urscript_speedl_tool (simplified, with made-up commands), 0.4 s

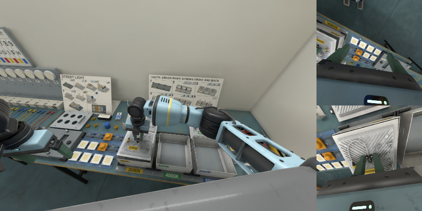R -108 516 310, -9 99 -12, 99 8 -12, 23. L -368 371 150, 0 100 1, -99 0 -13, 110. Base. Head -8 42. Camera 638, 0 67 74, 100 0 0

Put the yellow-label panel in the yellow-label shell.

right: speedl(in_tool([0.012, 0.001, 0.045, -0.14, 0.00, 0.00]), a=5)
right: rq_move(254)
left: speedl(in_tool([0.000, 0.000, 0.000, 0.00, 0.00, 0.00]), a=5)
left: rq_move(0)
set_base([0.000, 0.000, 0.000])
set_head([0.00, 0.00])
